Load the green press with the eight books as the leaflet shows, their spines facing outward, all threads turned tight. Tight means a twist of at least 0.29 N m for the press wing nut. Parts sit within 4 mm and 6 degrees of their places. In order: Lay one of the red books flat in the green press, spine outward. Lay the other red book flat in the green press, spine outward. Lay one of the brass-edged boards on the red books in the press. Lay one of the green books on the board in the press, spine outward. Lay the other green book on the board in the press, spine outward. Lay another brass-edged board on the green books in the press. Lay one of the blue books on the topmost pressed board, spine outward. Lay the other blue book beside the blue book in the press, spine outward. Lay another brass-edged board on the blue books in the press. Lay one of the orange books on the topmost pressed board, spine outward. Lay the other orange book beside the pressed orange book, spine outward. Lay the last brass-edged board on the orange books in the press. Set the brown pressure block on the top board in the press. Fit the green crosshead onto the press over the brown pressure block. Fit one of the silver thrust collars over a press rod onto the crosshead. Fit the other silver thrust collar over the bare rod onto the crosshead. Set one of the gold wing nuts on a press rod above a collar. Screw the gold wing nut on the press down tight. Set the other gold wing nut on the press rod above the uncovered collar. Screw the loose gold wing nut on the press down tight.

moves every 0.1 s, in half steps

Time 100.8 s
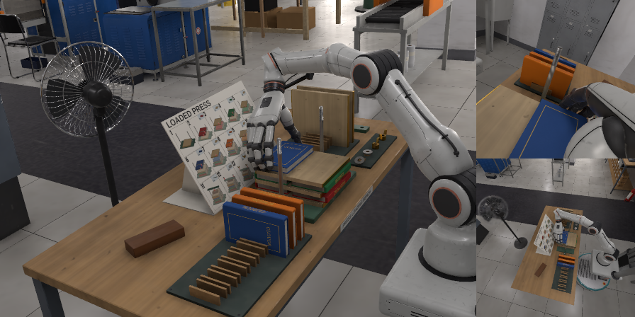C525 R521672608522596481445496416136t522471668i530662669m506662670r482662666l461648645e578600566

hold
R501500498t504527508i499485505m501491502r500496501l499504498
Rt497508503i500495502m500497501r500499501l500501499
Rt499500500i500501500m500501500r500501500l500499500
Rt496499499i500501499m500501499r500502499l500499501
Rt499498498i500501498m500502498r500502498l501500500
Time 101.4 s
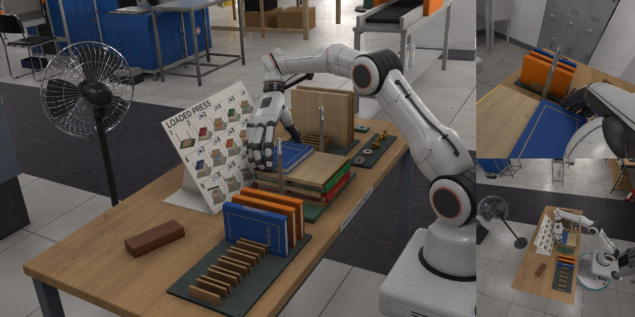C525 R521672608522596481445496416136t523469667i530664668m506663669r482664665l461649644e578600566

Rt499498498i500502498m500502497r500502497l500503498
R501498498t499495496i500505495m500506495r500506494l500507495
Rt498488493i500511491m500511491r500508493l500514490
Rt499491492i500510491r500509492l498518485
Rt500496496i500506495m500506495r500507494l498512489
